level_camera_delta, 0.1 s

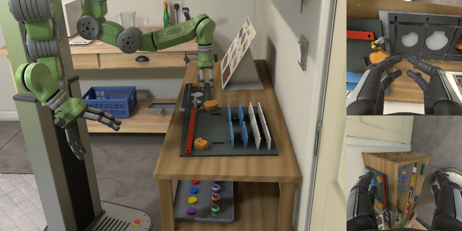R -255 511 965, 60 80 -2, -80 60 -1, 126, tips 18 -74 147, 18 74 147, -18 74 147, -18 -74 147. L 111 552 1464, 4 100 -2, 7 1 100, 10, tips 19 14 147, 18 -13 147, -18 -12 147, -18 14 147. Base. Camera 640, -3 42 91, 100 6 0

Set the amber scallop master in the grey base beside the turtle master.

R500500500500500500500i500500500 L501492496501525502532t500518500i500481500m500481500r500518500
